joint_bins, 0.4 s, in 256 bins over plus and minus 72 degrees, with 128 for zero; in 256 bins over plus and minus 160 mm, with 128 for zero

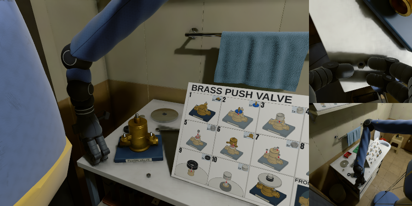R joints 85 -3 -127 101 -55 -12 -51, 520 157 803, 0 0 -100, -44 -90 0, 21, tips 0 -23 159, 15 21 160, -15 21 160. Torso joints 878. Camera 69 -281 1276, 84 36 -42, 37 -93 -4

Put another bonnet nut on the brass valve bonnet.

128 128 128 128 128 128 128 13 128 134 128 128 122 128 128 122 128 128
